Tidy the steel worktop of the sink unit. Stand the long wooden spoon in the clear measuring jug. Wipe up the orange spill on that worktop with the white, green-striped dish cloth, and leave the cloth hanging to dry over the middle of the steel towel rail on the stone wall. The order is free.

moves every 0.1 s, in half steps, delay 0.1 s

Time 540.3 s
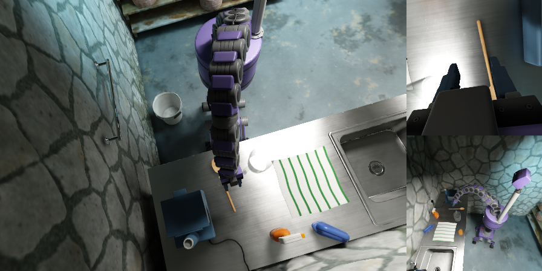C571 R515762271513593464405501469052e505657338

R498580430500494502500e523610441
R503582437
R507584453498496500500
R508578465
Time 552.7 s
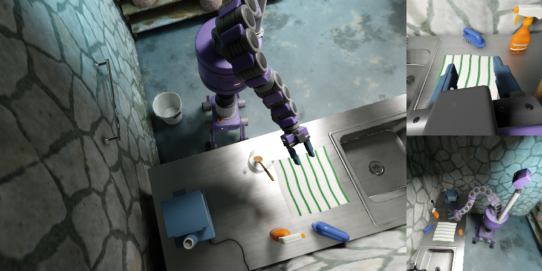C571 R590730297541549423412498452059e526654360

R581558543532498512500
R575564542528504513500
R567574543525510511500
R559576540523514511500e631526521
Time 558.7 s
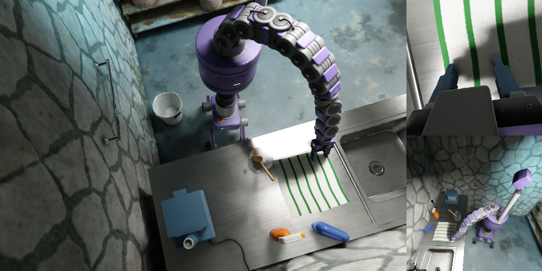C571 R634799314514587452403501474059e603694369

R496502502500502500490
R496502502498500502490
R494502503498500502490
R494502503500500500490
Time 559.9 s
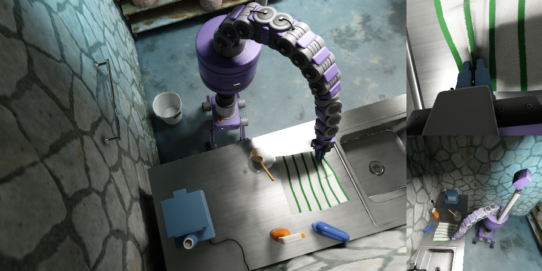C571 R634799314514586452403501474008e603694370

hold
hold
hold
R487502506
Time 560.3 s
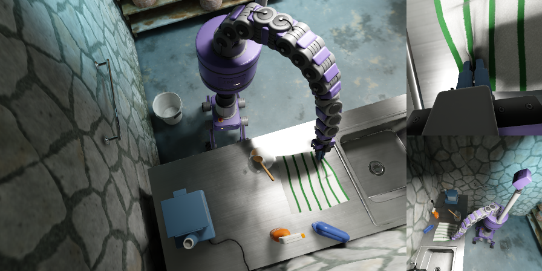C571 R634799314513587452403500474008e603694370

R469502514500498500500
R453502526502494500500
R444502537502492502500
R434502536502492502500
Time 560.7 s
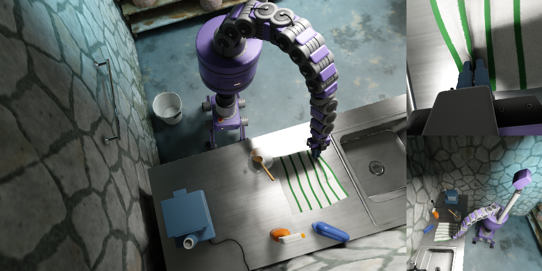C571 R628799317515587453404501471008e599693370

R429502534502494502500
R429502534502494502500
R447502528502494502500
R470502516
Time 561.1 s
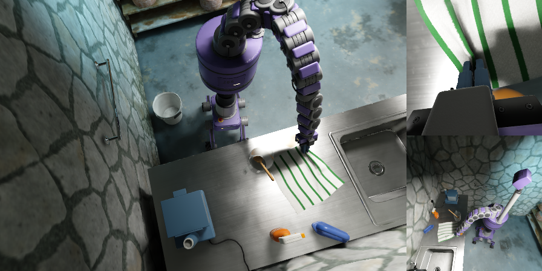C571 R614799324517587454406500466008e585691374

R466502518502496502500
R451502532502494502500
R442502541502492500500
R437502544504492500500
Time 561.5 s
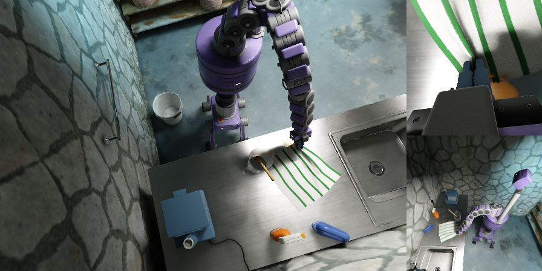C571 R607799329518588455408499461008e576690373

R439502549504492500500
R448504554502492500500
R456504557502492500500
R482504556502492500500
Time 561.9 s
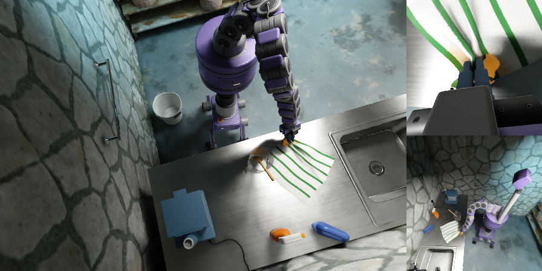C571 R596800339522588457411500455007e558690366

R514504553502492500500
R539504546
R556504536
R564504529500500502500
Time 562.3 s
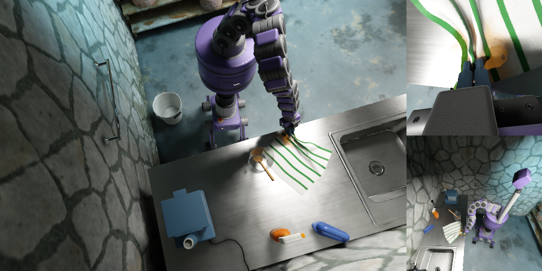C571 R601800349523588459413500451008e559691368

R565504525
R565504523
R563502525
R559502521
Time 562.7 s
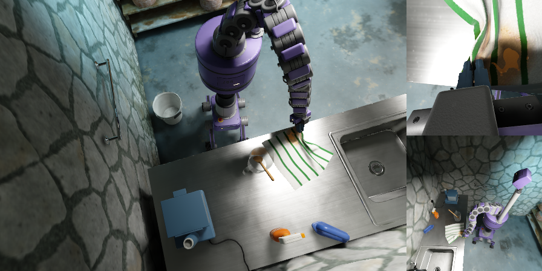C571 R615800354523588459413499451007e577689376

R550502518
R532502512
R513502507
hold
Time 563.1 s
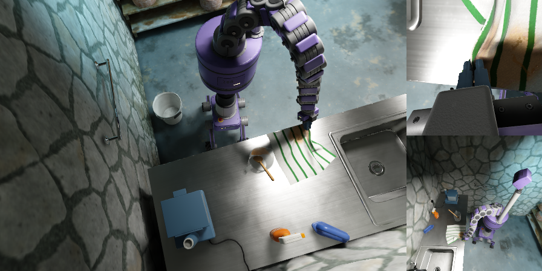C571 R624800357523588459413499451007e589688383

hold
R500476502502492500500
R502450504502484500500
R500420502502476500500
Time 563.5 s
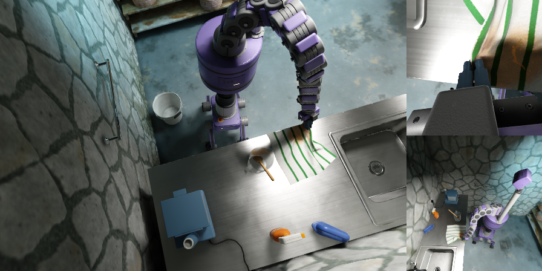C571 R625797357524589460415500447007e588686382

R496400502502470500500
R494386499502470500500
R492384499502472502500
R490380497502474502500e481386514
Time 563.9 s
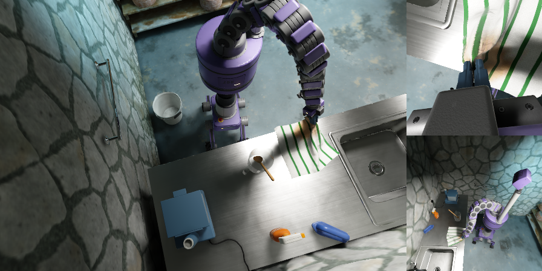C571 R625775357532589468428501431007e581667377

R485378496500478500500e477384529
R485372490500482498500e485384546
R483370490500484498500
R481366488500488498500
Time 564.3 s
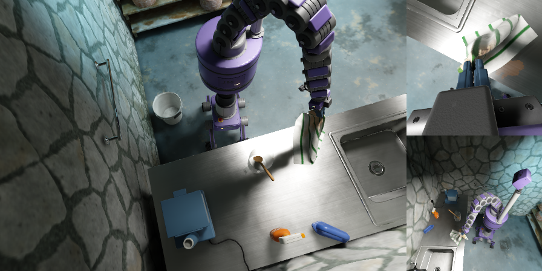C571 R623749356537589473440501420007e575641383

R478366486498490498500
R480364486498490496500
R480364486498490496500
R478364486500492496500
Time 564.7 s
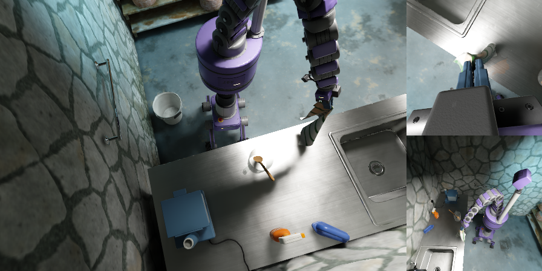C571 R619720354541587475447501415007e569620397

R478362486500492496500e468438550
R470366485498494496500e467444544
R464368482498500496500
R447376478500508496500
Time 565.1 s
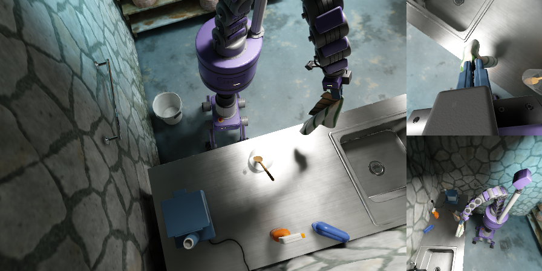C571 R613691351545586475451500413007e560606409

R434382471500514496500
R417394465498522498500
R403408461498532498500
R391424458498540498500
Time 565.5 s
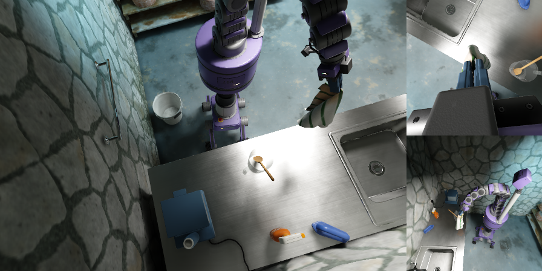C571 R598668344542585468440500420007e550596415

R384440455498546498500
R382454455498550498500
R380464457498550500500e483492506
R378470458498550500500
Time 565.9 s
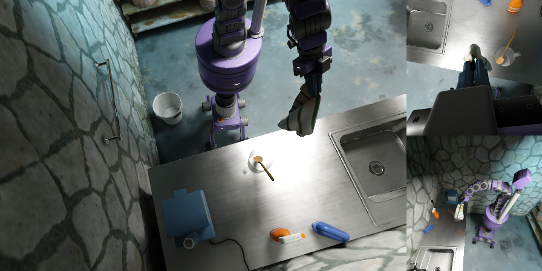C571 R573656334530584455417500445007e544592420

R379470460498550500500
R375470464498552500500
R372470468498552500500
R366470473498550500500
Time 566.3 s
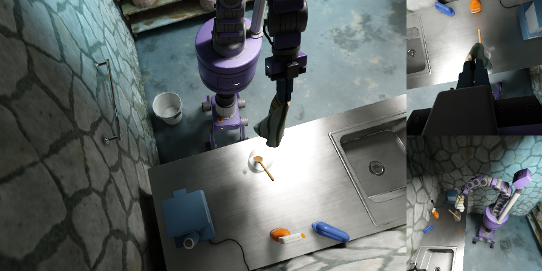C571 R547651325512584447402500479007e541590418

R361470480498550500500
R358472490498550500500
R357476500498546500500
R356480509498544502500e475500479
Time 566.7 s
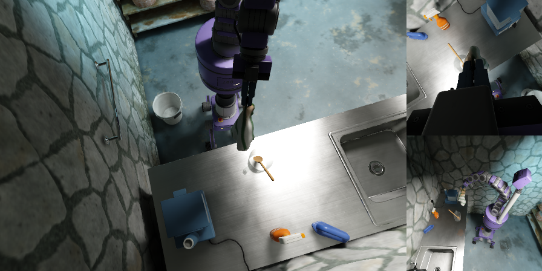C571 R518645321492583445401501515007e536590414

R357482516498542502500e473500479
R360484526498538500500e464496486
R361486534498534500500e457492491
R362488542498530502500e453492493
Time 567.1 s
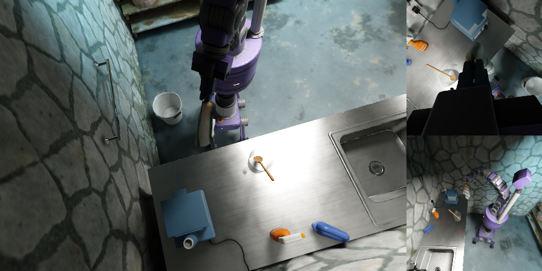C571 R488643325477583450410501543007e529589410

R367490548500528502500
R367492552500528502500
R367492552498528502500
R367492554498526502500
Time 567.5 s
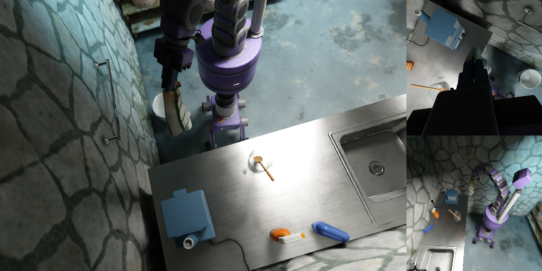C571 R459642335467583456421501561007e517587410

R369494553498526502500
R369496555498524504500
R372496557498524504500
R374496559498524502500
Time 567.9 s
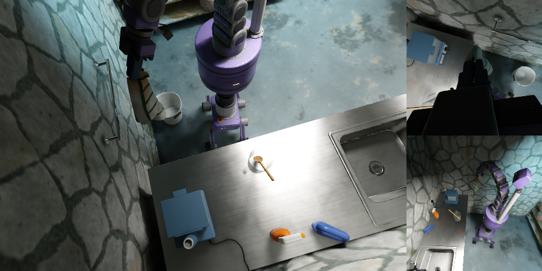C571 R431641346458582462433501574007e503586410

R374498561498524502500
R372500561498524504500
R374498561498522504500
R376496563498522504500
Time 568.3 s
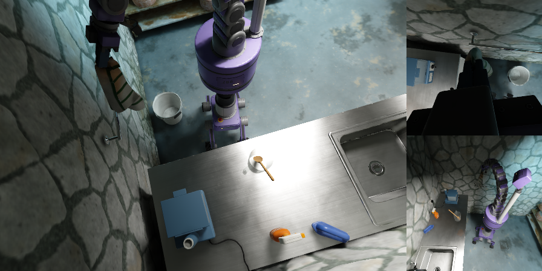C571 R403641358451582469447501585006e485587411

R375498565498522504500
R376496563499522506500
R378500562498522504500
R388496557498520504500
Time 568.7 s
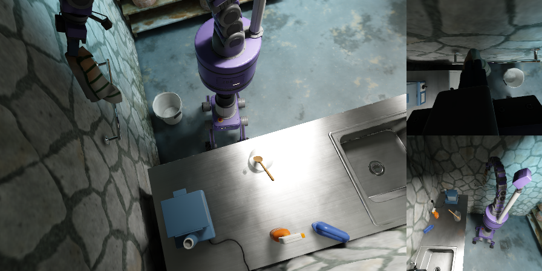C571 R376641371446581477461500592002e466590412

R401498554498516504500
R428494540499512506500
R455496529498510504500
R482494516
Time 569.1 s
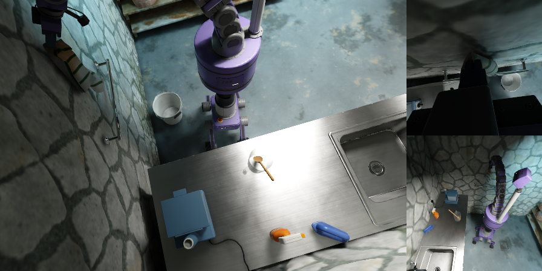C571 R356641380442579482471500596002e449596414

hold
hold
hold
hold
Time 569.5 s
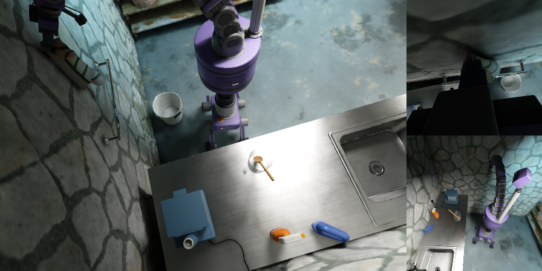C571 R355641382441579483473500596002e447596415

hold
R504498504
R508498503
R510498503
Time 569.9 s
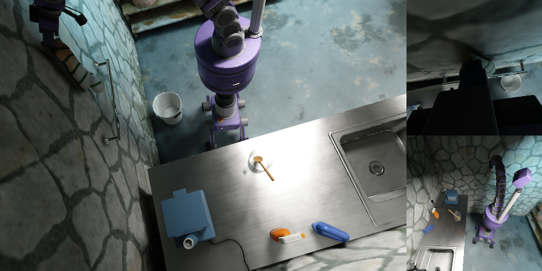C571 R355641382441579483473500596002e448596415

hold
hold
hold
hold
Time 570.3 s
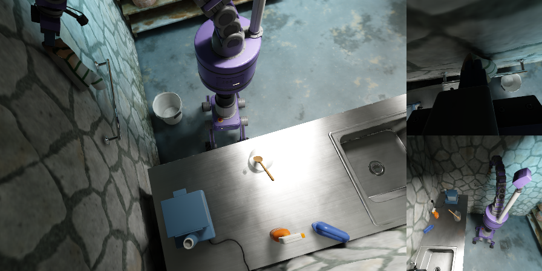C571 R356641382441579483473500596002e448596415

hold
hold
hold
hold
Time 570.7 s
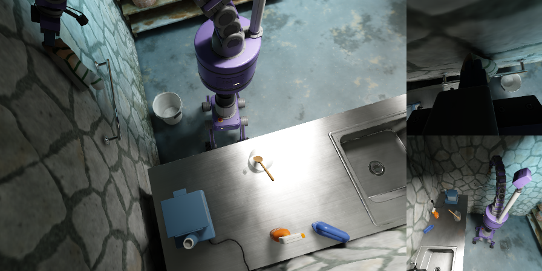C571 R356641382441579483473500596002e448596415

hold
hold
hold
hold
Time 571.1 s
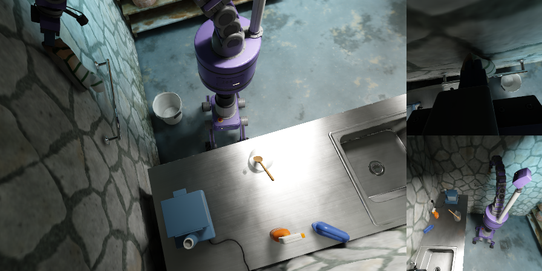C571 R356641382441579483473500596002e448596415

hold
hold
hold
hold
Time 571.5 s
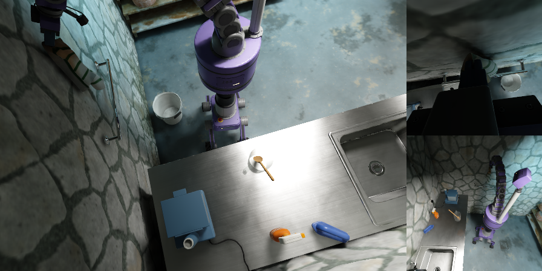C571 R356641382441579483473500596002e448596415

hold
hold
hold
hold
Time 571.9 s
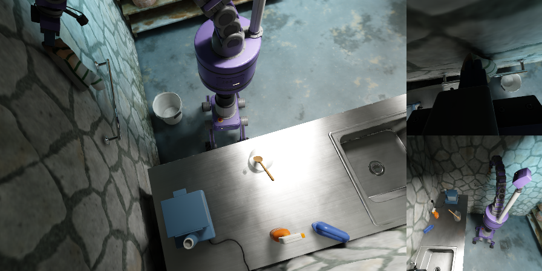C571 R356641382441579483473500596002e448596415

hold
hold
hold
hold
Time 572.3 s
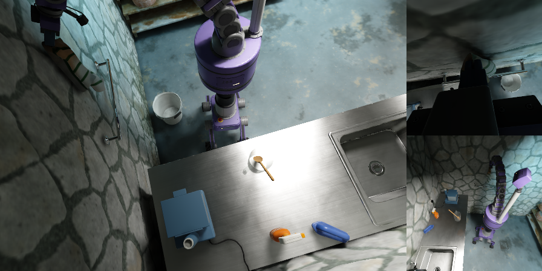C571 R356641382441579483473500596002e448596415

R502522502
R502548502
R502572502500500498500
R504590504e492530487
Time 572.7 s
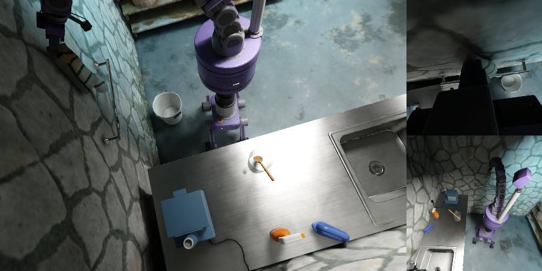C571 R356649381441579483473500596002e449597415

R502598504
R503604506502500498500
R502602502
R500602504500500498500
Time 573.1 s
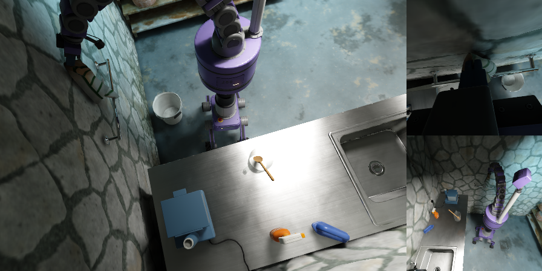C571 R356672381443581484473500596002e447604412

R502602504500500498500
R502600504502500498500
R504604504502500496500
R506602503
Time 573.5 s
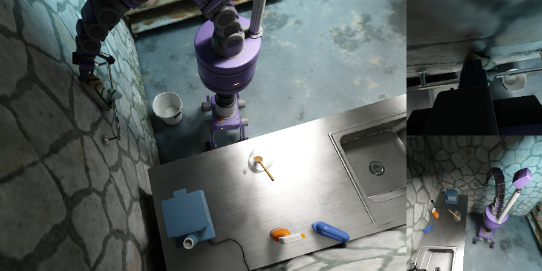C571 R355695382444582484473500596002e441613409

R521592508500500498500
R542580513502500496500
R563552519502500496500
R579534525502500496500
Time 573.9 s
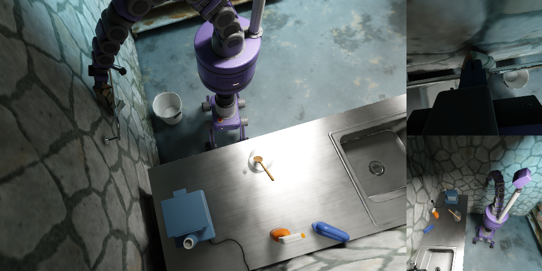C571 R361716383447583485473500596002e437623407

R579534523502500496500
R569552522501500494500
R554566516501500494500
R540570514502502496500
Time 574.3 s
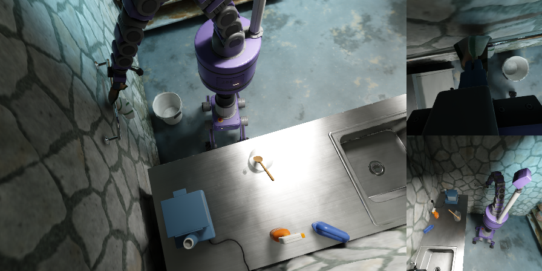C571 R376726388450585485472500596002e443624408

R531560510502500496500
R521542508
R511518507500500498500
R506502503
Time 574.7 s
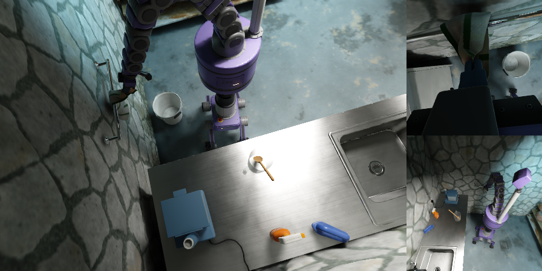C571 R382738389451586486472500596002e441631406

R502496502
hold
hold
hold
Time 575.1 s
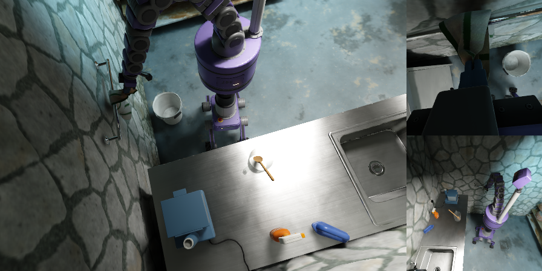C571 R382738389452586486473500596002e441631406

hold
R502494504
hold
hold
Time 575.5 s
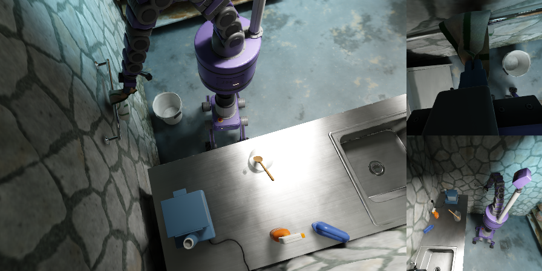C571 R382738389452586486473500596002e441631406

R502498502
hold
hold
hold
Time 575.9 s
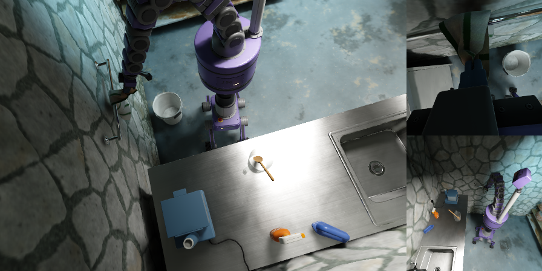C571 R382738389452586486473500596002e441631406

hold
hold
hold
hold
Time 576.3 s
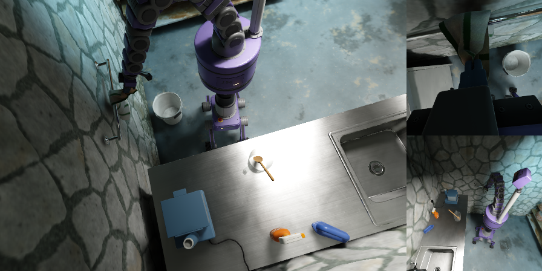C571 R382738389452586486473500596002e441631406

hold
hold
hold
hold
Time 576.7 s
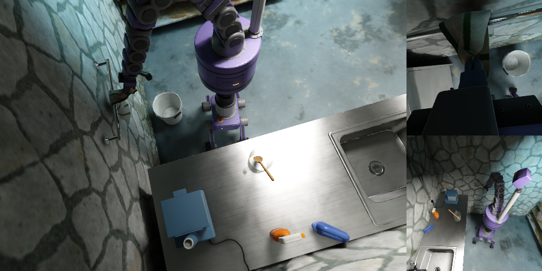C571 R382738389452586486473500596002e441631406

R502514502
R500536502
R494552501
R490558499
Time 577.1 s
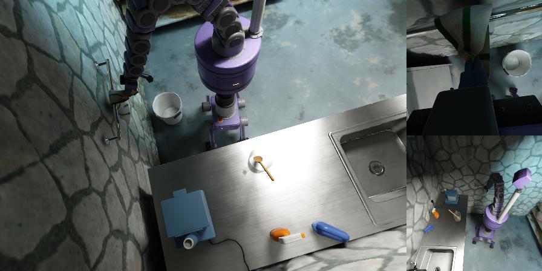C571 R381744389452587486473500596002e439634406

R490560497
R486554498
R482550498
R482546498
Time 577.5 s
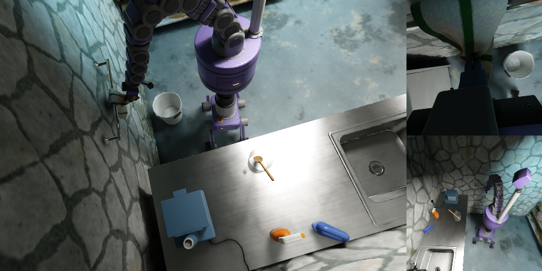C571 R378757388452587486473500596002e432645403

R486536498
R492528497
R496514498
R498500502
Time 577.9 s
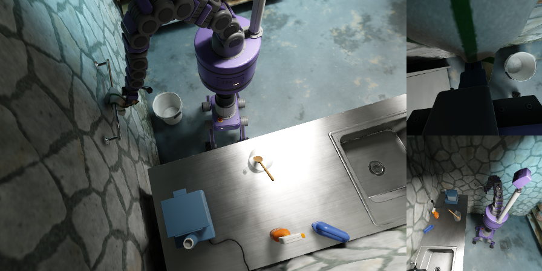C571 R374765387452587486473500596002e426654401

hold
hold
hold
hold
